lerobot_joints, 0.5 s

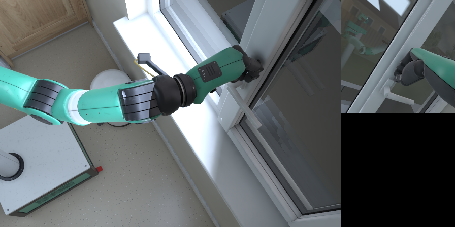R joints 51 82 57 42 -73 -27, 760 -551 1537, 61 -10 -79, 78 -13 62, 0, tips 21 49 154, 30 64 155, 6 61 153. Camera 443 -763 2262, 17 28 -95, 86 -51 0
{"j1.pos": 50.6, "j2.pos": 81.8, "j3.pos": 56.9, "j4.pos": 41.7, "j5.pos": -73.3, "j6.pos": -27.0, "grip.pos": 0, "thumb_x.pos": 21.2, "thumb_y.pos": 48.7, "thumb_z.pos": 153.7, "index_x.pos": 29.9, "index_y.pos": 64.1, "index_z.pos": 154.6, "middle_x.pos": 6.4, "middle_y.pos": 61.1, "middle_z.pos": 152.9}

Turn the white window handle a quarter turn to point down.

{"j1.pos": 56.4, "j2.pos": 79.7, "j3.pos": 52.4, "j4.pos": 51.1, "j5.pos": -67.4, "j6.pos": -33.5, "grip.pos": 0, "thumb_x.pos": 21.3, "thumb_y.pos": 52.7, "thumb_z.pos": 151.7, "index_x.pos": 29.4, "index_y.pos": 62.3, "index_z.pos": 154.0, "middle_x.pos": 6.3, "middle_y.pos": 63.3, "middle_z.pos": 153.7}
